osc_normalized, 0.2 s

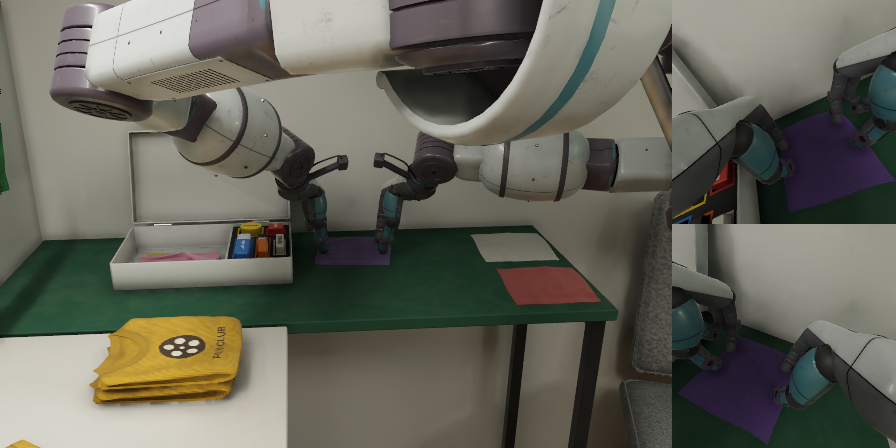R 745 -138 21, 10 25 -96, 92 -39 -1, 18, tips 22 30 154, 23 81 155, 9 55 93. L 796 -23 20, -9 -19 -98, -92 40 0, 9, tips 22 -37 153, 24 -77 154, 9 -55 90. Base. Camera -345 500 519, 84 -41 -35, -44 -90 -1

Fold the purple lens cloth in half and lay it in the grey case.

[0.003, 0.001, 0.001, 0.000, 0.000, 0.000, 0.93, 0.005, 0.039, -0.010, 0.007, -0.047, -0.009, 0.000, -0.003, -0.022, 0.003, -0.002, -0.001, 0.000, 0.000, 0.000, 1.00, -0.002, -0.007, -0.002, 0.000, 0.000, 0.000, 0.000, 0.000, -0.014, 0.000, 0.000, 0.000]
